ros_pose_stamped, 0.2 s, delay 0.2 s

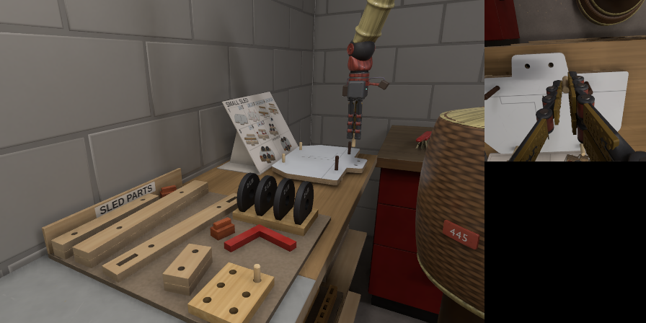R -21 -554 151, 1 0 -100, 76 65 1, 9. Base. Camera 707 321 390, -32 -90 -29, -94 34 -3
pose: {position: {x: -0.0205, y: -0.5538, z: 0.1514}, orientation: {x: 0.418, y: 0.908, z: 0.003, w: 0.002}}
gripper: {position: 0.0087}
base: {forward: 0.0000, left: 0.0000, turn_left: 0.000}

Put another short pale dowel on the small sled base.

pose: {position: {x: -0.0912, y: -0.6028, z: 0.1112}, orientation: {x: 0.418, y: 0.908, z: -0.002, w: -0.001}}
gripper: {position: 0.0000}
